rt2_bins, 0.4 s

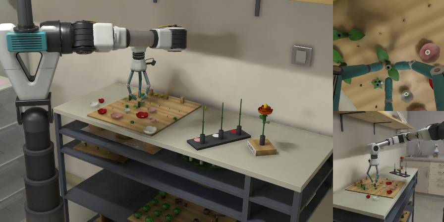R 446 -470 63, 0 0 -100, -97 24 0, 26, tips 0 -19 199, 17 10 199, -17 10 199. Base. Camera -1778 -198 927, 91 -17 -39, -18 -98 1

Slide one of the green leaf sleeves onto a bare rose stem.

0 128 128 119 128 126 126 216 128 128 128 128 128 128 128 128 128 128 128 128
